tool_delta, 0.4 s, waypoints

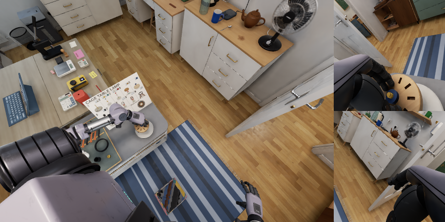R 428 850 -155, 6 97 23, 39 -23 89, 96, tips 15 -12 123, 26 106 124, 5 106 125, -16 106 122, -40 102 103. L -182 858 256, 0 100 0, -100 0 9, 37, tips 15 -19 124, 23 -71 125, 5 -71 125, -11 -41 64, -27 -39 56. Base. Head 44 67. Camera 1008, 0 92 39, 100 0 0

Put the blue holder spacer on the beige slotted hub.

R500500500t500500500i500500500m500500500r500500500l500500500 L500501498499499500491t500492499i500504499m500504498r500500501l500500502 B500500500
